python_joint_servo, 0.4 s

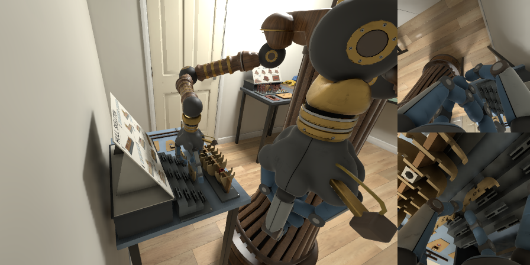R joints 42 73 -101 118 68 -94 77, 555 -130 91, 0 -10 -99, 100 0 0, 11, tips 0 -16 179, 146 0 158, 0 15 179, -146 0 157. L joints 73 93 -79 115 98 -99 -117, 581 412 356, -1 0 -100, 94 35 -1, 5, tips 0 17 167, -25 0 113, -1 -7 177, 15 0 151. Torso joints 381. Base. Camera 812 544 645, -36 -80 -49, -92 39 4
right.servo_j([0.737, 1.267, -1.762, 2.052, 1.188, -1.649, 1.345])
right.gripper.move(0.011)
right.move_thumb(0.000, -0.016, 0.179)
right.move_index(0.146, 0.000, 0.158)
right.move_middle(0.000, 0.015, 0.179)
right.move_ring(-0.146, 0.000, 0.157)
left.servo_j([1.272, 1.628, -1.374, 2.001, 1.705, -1.731, -2.042])
left.gripper.move(0.005)
left.move_thumb(0.000, 0.017, 0.167)
left.move_index(-0.025, 0.000, 0.113)
left.move_middle(-0.001, -0.007, 0.177)
left.move_ring(0.015, 0.000, 0.151)
torso.move(0.381)
base.move(0.000, 0.000, 0.000)

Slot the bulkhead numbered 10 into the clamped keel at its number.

right.servo_j([0.738, 1.268, -1.770, 2.052, 1.184, -1.641, 1.347])
right.move_index(0.146, 0.000, 0.157)
right.move_middle(0.000, 0.016, 0.178)
right.move_ring(-0.145, 0.000, 0.157)
left.servo_j([1.272, 1.629, -1.373, 2.001, 1.706, -1.731, -2.042])
left.gripper.move(0.006)
left.move_thumb(0.000, 0.018, 0.170)
left.move_index(-0.026, 0.000, 0.113)
left.move_middle(0.000, -0.008, 0.177)
left.move_ring(0.018, 0.000, 0.149)
